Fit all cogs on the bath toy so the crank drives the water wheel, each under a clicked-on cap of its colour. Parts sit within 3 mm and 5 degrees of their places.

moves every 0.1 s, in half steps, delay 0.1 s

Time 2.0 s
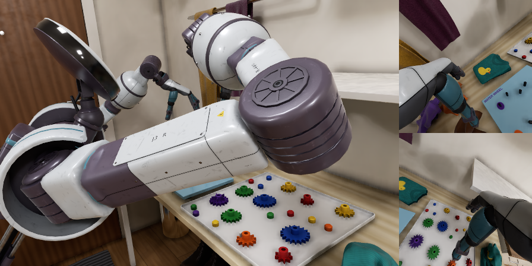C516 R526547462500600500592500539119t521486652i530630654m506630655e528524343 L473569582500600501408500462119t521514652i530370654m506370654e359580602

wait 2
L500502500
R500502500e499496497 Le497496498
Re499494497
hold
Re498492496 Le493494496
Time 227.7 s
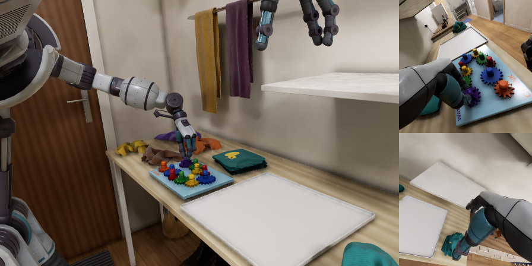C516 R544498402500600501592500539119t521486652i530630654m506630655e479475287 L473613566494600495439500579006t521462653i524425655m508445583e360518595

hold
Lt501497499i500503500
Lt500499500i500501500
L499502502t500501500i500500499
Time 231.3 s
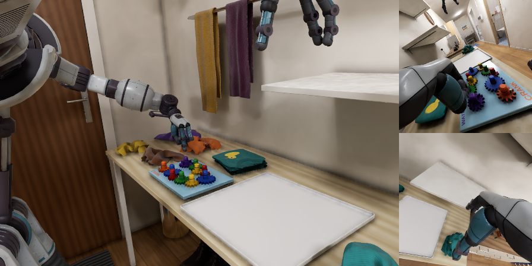C516 R544498402500600501592500539119t521486652i530630654m506630655e479475287 L472605569511594468445532577000t533443603i526436655m508446597e354519594

L499512497t498502498i500503499
L499524497i501504499m500500499
L499528497t498500498
L500524500
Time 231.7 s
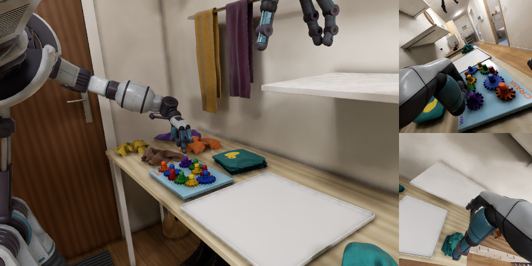C516 R544498402500600501592500539119t521486652i530630654m506630655e479475287 L471608568511594468445532577000t531446601i526439654m509446593e354520594

L500522500
L500522500
L500524500
L498530499499500502500
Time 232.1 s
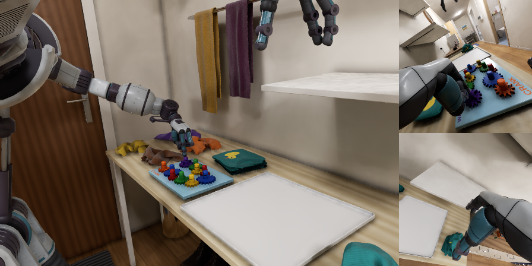C516 R544498401500600501592499539119t521486652i530630654m506630655e479475287 L472611568511594468445533577000t530446600i526440654m509446593e355522593

L498530499
hold
hold
Li499501500
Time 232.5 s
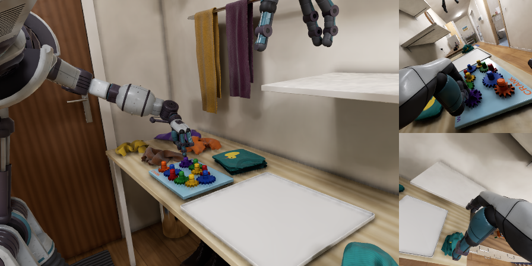C516 R544499401500600501592500539119t521486652i530630654m506630655e479475287 L471611569511594467445534576000t530446600i526440654m509446593e356523593

L499526497
L501510498
L502492497
L514482485
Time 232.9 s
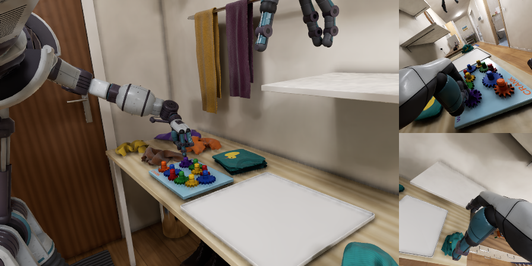C516 R544499401500600501592500539119t521486652i530630654m506630655e479475287 L471611568511594467445533577000t530446600i526440654m509446593e356523593

L530478472e518494502
L545486455e533504500
L550496451e540514497
L542510460e534518495
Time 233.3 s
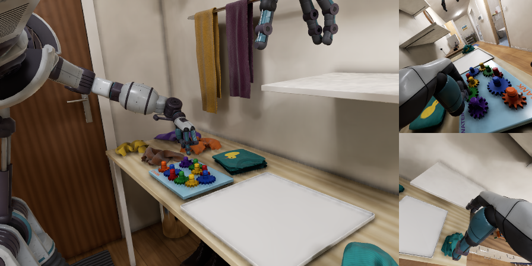C516 R544498401500600501592499539119t521486652i530630654m506630655e479475287 L478608562510594468445533577000t530446600i526441654m509446593e359522594

L526514478
L510522492
L501524498
L497524501
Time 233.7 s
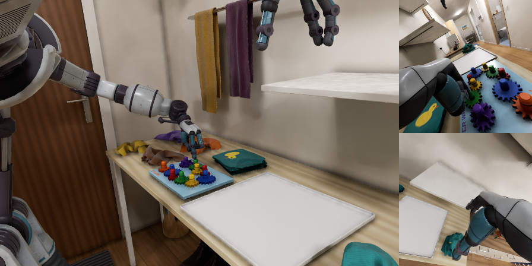C516 R544498402500600500592500539119t521486652i530630654m506630655e479475287 L483611558510594467445533577000t530446600i526441653m509446593e364526593

L497530501
L500530500
hold
hold
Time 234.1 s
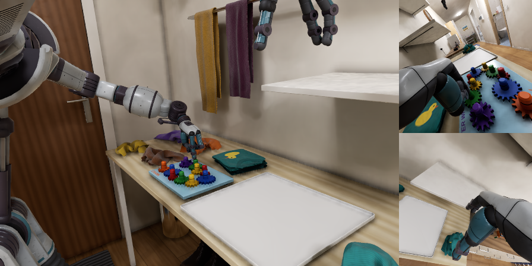C516 R544498401500600501592499539119t521486652i530630654m506630655e479475287 L483612558511594467445534576000t530446600i526440654m509446593e364527592

Li500499500
L500526500
L500508500
L500492496
L503482481
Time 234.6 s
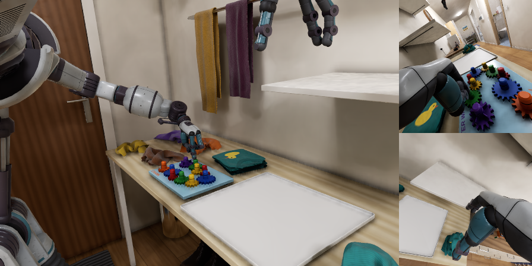C516 R544499401500600501592500539119t521486652i530630654m506630655e479475287 L483612558511594467445533576000t530446600i526440654m509446593e364527592

L505478465i500498501
L506486447
L505498437i500499500e507498500
L505510448i500501500
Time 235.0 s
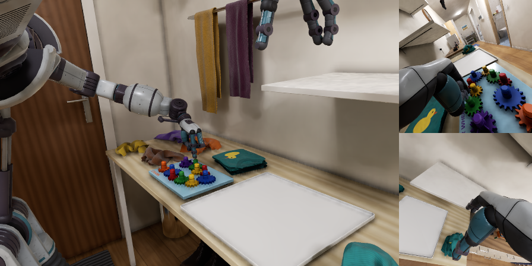C516 R544498402500600501592499539119t521486652i530630654m506630655e479475287 L484608552511594468445533577000t530446600i526440654m509446593e363526593

L506516473
L502522489
L499524497
L498524499
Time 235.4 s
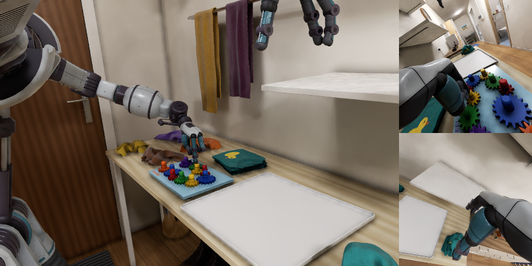C516 R544498402500600501592500539119t521486652i530630654m506630655e479475287 L485611544510594468445532577000t530446600i526440654m509446593e365527592

L497532501
L498532499
hold
hold
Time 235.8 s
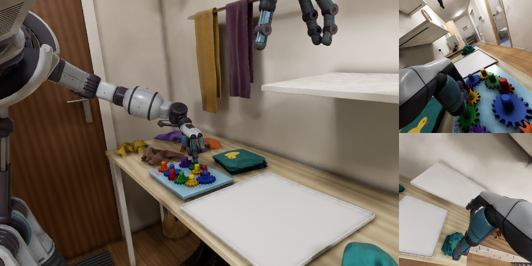C516 R544498401500600501592499539119t521486652i530630654m506630655e479475287 L485611544511594467445534576000t530446600i526440654m509446593e365528592

hold
L498512499
L499494497
L509484489
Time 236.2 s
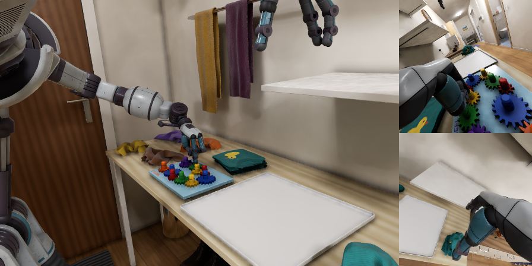C516 R544499401500600501592500539119t521486652i530630654m506630655e479475287 L485611544511594467445533576000t530446600i526440654m509446593e365528592

L522480481i500502499
L534486469i500501500e532500499
L537500464i500499500
L529510473
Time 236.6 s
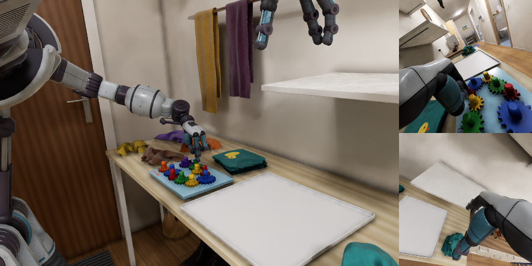C516 R544498402500600501592499539119t521486652i530630654m506630655e479475287 L488608541511594467445533577000t530446600i526441653m509446593e368527592

L516516486
L505520496
L499522497
L498524499i499496502
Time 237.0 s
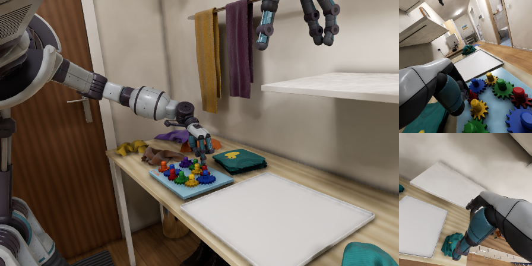C516 R544498402500600501592499539119t521486652i530630654m506630655e479475287 L493611537510594468445533577000t530446600i526440653m509446593e372530591

L497532501
L498532499i499497501
Li500499500
hold
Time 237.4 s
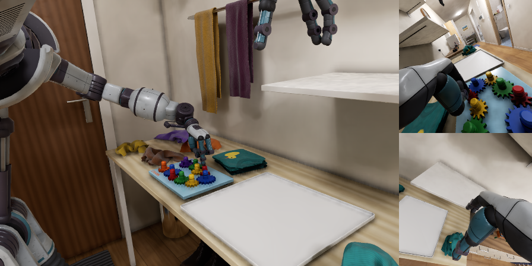C516 R543498401500600501592499539119t521486652i530630654m506630655e479475287 L492611537511594467445534576000t530446600i526440654m509446593e372531591

Li499498501
L498528499i499496501
L498512499i499498501
L500494496i500500499
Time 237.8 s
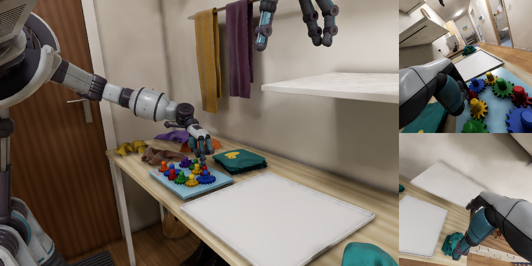C516 R544499401500600501592500539119t521486652i530630654m506630655e479475287 L492611537511594467445534576000t530446600i526441653m509446593e372531591

L501484479i500501500e502484504
L503480462i500502499
L501484443
L499500435i500499500
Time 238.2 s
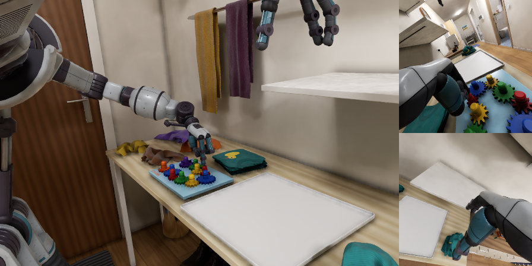C516 R544498402500600501592499539119t521486652i530630654m506630655e479475287 L493609534511594468445533577000t530446600i526441653m509446593e373529591

L502510449
L504516472
L499522490
L498524496
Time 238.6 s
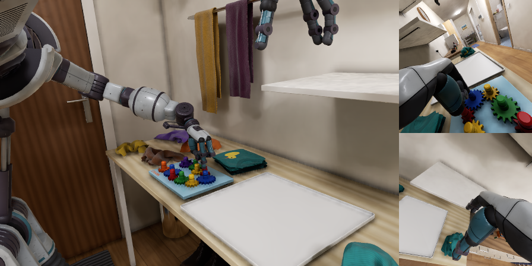C516 R544498401500600501592499539119t521486652i530630654m506630655e479475287 L493610523511594468445532577000t530446600i526440653m509446593e374530590

L498524499i499496502
L497532501e507510497
L497534501i499497501
Li500499500
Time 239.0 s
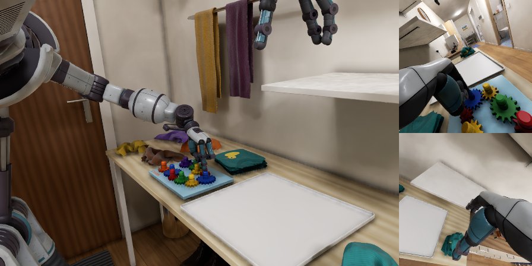C516 R543498401501600501592499539119t521486652i530630654m506630655e479475287 L493611523511594467445533576000t530446600i526439654m509446593e375532590

hold
Li500502500
L498528499i499497501
L498512499i500498501
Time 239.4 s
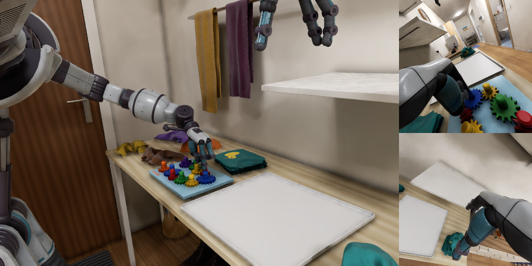C516 R544499401500600501592500539119t521486652i530630654m506630655e479475287 L493611523512594467445534576000t530446600i526440653m509446593e375531590

L497494498i500499500
L484484488
L465480480i500502499
L443486473i500504499
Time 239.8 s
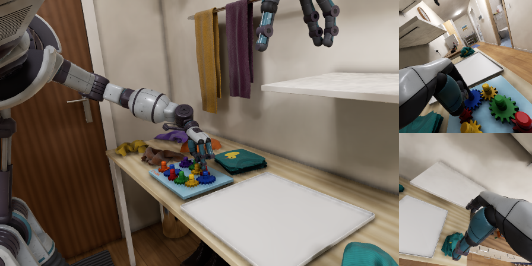C516 R545499402500600500592500539119t521486652i530630654m506630655e479475287 L492610523511594467445533577000t530446600i526440653m509446593e373530591

L435498468e458480506
L450510475i500500501e471486505
L473518487
L489526495
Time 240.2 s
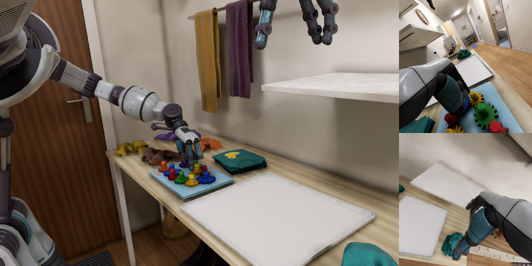C516 R544498401501600501592499539119t521486652i530630654m506630655e479475287 L481608517511594468445533577000t530446600i526441653m509446593e366526592

L498524499
L500524500i500499500
L497530501
L498532499i499498501
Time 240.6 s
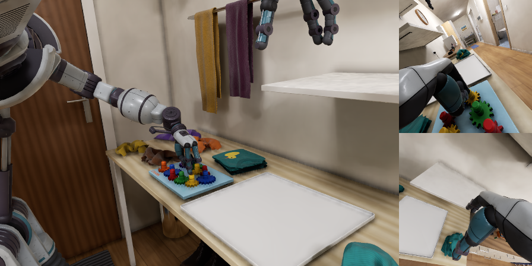C516 R544498401500600501592499539119t521486652i530630654m506630655e479475287 L480611516511594467445533576000t530447600i526441653m509446593e365528592

hold
hold
hold
L501510498
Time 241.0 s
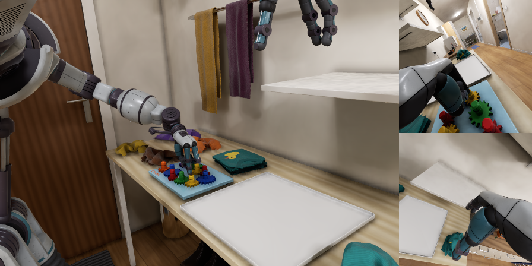C516 R544499401500600501592500539119t521486652i530630654m506630655e479475287 L479611516511594467445534576000t530446600i526440654m509446593e365528592

L497492501
L489484510
L475478524
L459486538i500501500
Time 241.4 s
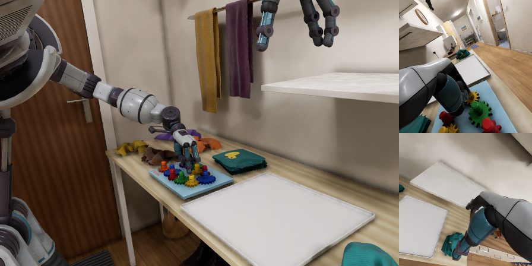C516 R545499402500600501592500539119t521486652i530630654m506630655e479475287 L479610517510594467445533577000t530446600i526440654m509446593e363527592

L451498543e456472505
L461510535
L479518522
L492524509
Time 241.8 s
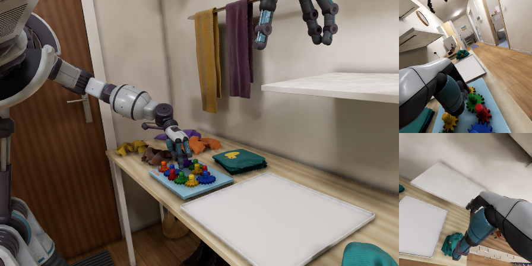C516 R544498402501600501592499539119t521486652i530630654m506630655e479475287 L470608525511594468445533577000t530446600i526441653m509446593e355522594

L499524502
L499524497
L498532499
hold
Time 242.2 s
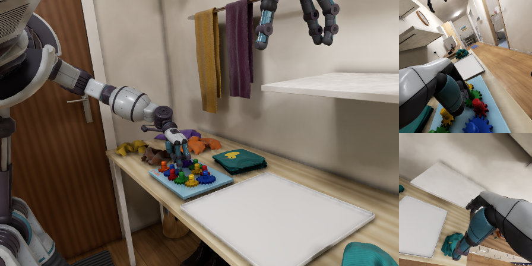C516 R544498401500600501592499539119t521486652i530630654m506630655e479475287 L469611526511594467445533576000t530446600i526442653m509446593e354523593

L498530499
hold
L499530497i500498501
hold
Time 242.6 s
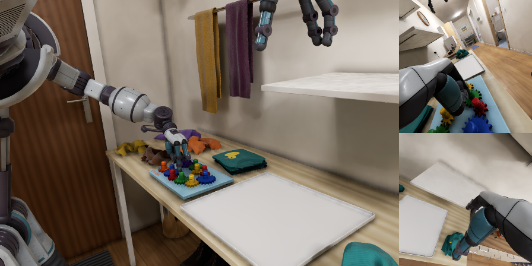C516 R544499401500600501592500539119t521486652i530630654m506630655e479475287 L469611526511594467445534576000t530446600i526442653m509446593e354523593

L499534497
L500536496i499497501
L500538496
hold
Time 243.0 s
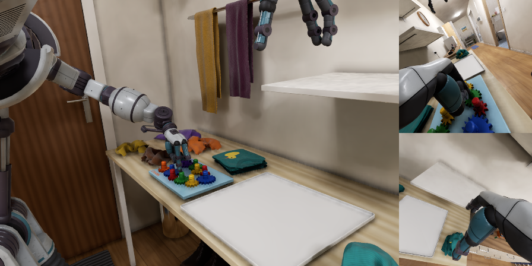C516 R544498401500600501592499539119t521486652i530630654m506630655e479475287 L469611526511594467445534576000t530446600i526441653m509446593e354523593

hold
hold
L500514496
L498494499
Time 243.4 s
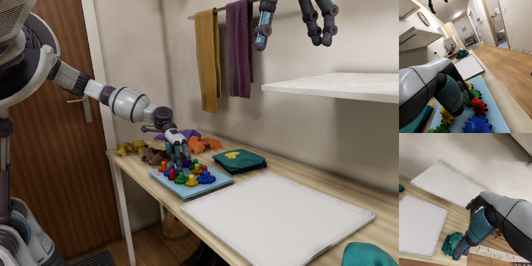C516 R544499401500600501592499539119t521486652i530630654m506630655e479475287 L469611526511593466445534576000t530446600i526441653m509446593e354523593

L490484505
L476478515
L459486526i500501500
L452500534i500502499
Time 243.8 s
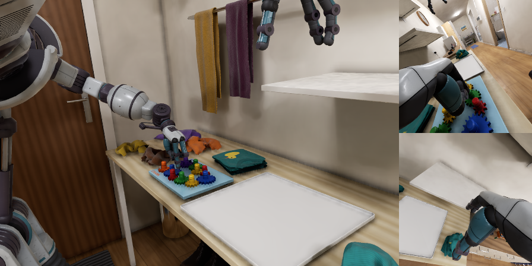C516 R545498402500600501592499539119t521486652i530630654m506630655e479475287 L466608528511594468445533577000t530446600i525438654m509446593e351521594

L463512528
L480518516
L494522506i500501500e504500500
L499522502i500500501
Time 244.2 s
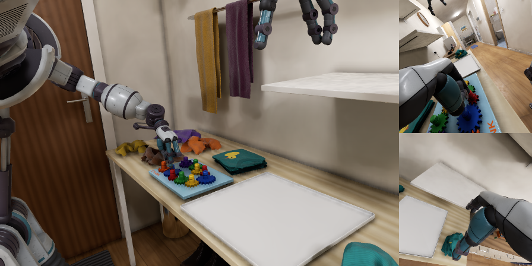C516 R544498402501600501592499539119t521486652i530630654m506630655e479475287 L460610533511594467445533577000t530446600i526440653m509446593e345517593

L500520500
L498526499
L498532499
L498536499
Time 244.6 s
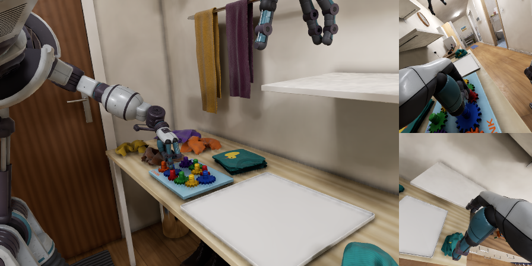C516 R544498401500600501592499539119t521486652i530630654m506630655e479475287 L460611533511594467445534576000t530446600i526441654m509446593e346518593

L498538499
hold
hold
hold
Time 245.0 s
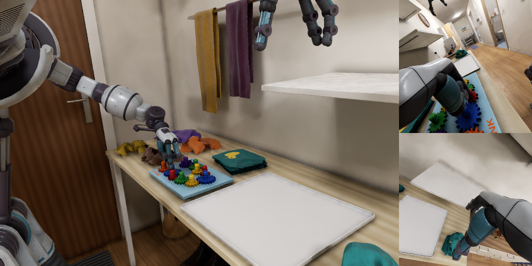C516 R544499401500600501592499539119t521486652i530630654m506630655e479475287 L460611534512593466445534576000t530446600i526440654m509446593e346518593

L499514497
L498494499
L499484513
L497478534
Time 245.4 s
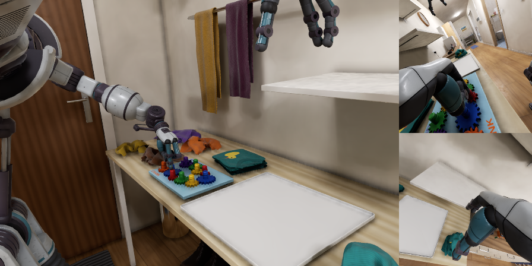C516 R544499402500600500592500539119t521486652i530630654m506630655e479475287 L459611534510594467445533576000t530446600i526440654m509446593e346518594

L493486552
L490498560
L492510550
L498518529
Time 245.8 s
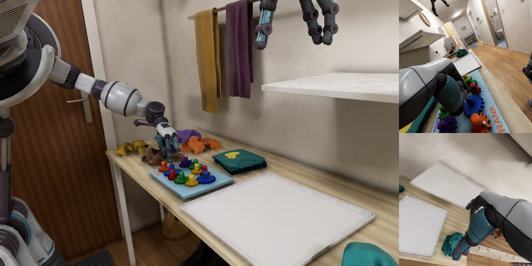C516 R544498401501600501592499539119t521486652i530630654m506630655e479475287 L458608544511594468445533577000t530446600i526440654m509446593e343515594

L499522509
L501520503
L498520499
L497524501e507506500
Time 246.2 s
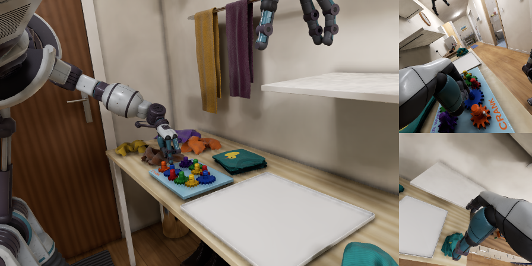C516 R544498402500600501592499539119t521486652i530630654m506630655e479475287 L458611547511594467445533576000t530446600i526440654m509446593e344516593

L498532499e512508500
L498536499
L498538499
hold
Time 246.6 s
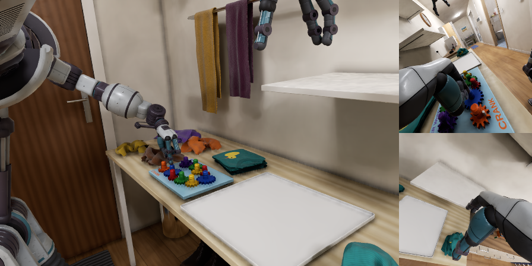C516 R544498401500600501592499539119t521486652i530630654m506630655e479475287 L458611547511594467445534576000t530446600i526440654m509446593e344516594

hold
hold
L499514497
L497492501
L488482511i500503499
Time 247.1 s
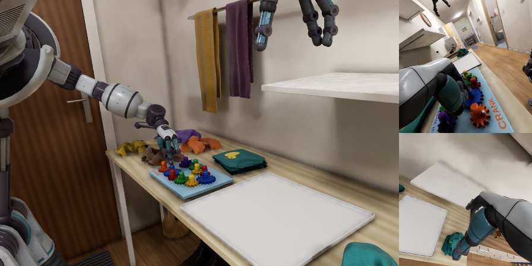C516 R544499401500600501592500539119t521486652i530630654m506630655e479475287 L458611547511594467445534576000t530446600i526439654m509446593e344516594

L473478528
L456486543i500501500
L450498549
L463510540i500499500
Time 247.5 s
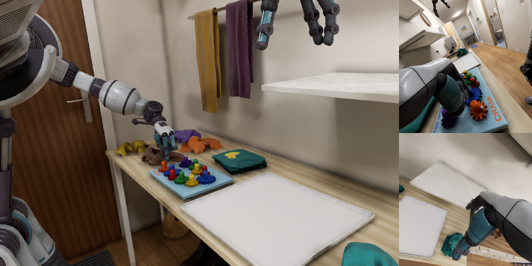C516 R544498402500600501592499539119t521486652i530630654m506630655e479475287 L453608552511594468445533577000t530446600i526441654m509446593e339511594

L479518525i500499500
L492522512
L498520503i500501500
L498520499i500502500
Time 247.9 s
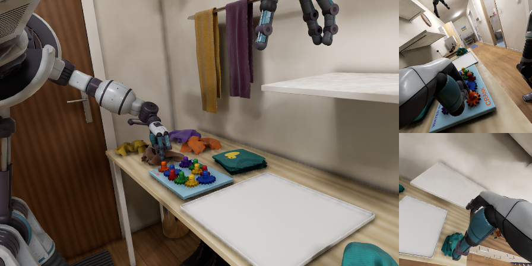C516 R544498402500600501592499539119t521486652i530630654m506630655e479475287 L448610558511594467445533576000t530446600i526440653m509446593e337510593

L497526498
L498532499i500499500
L498536499
L498538499i500499500
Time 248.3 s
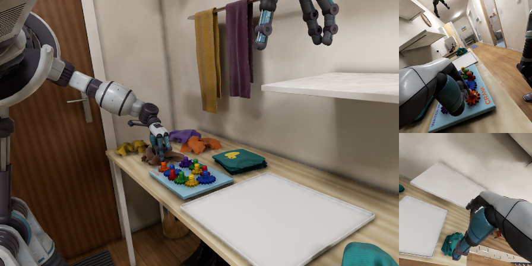C516 R544498401500600501592499539119t521486652i530630654m506630655e479475287 L448611558511594467445533576000t530446600i526442653m509446593e337511593

hold
Li500499501
Li499498501
L498534499i500499501
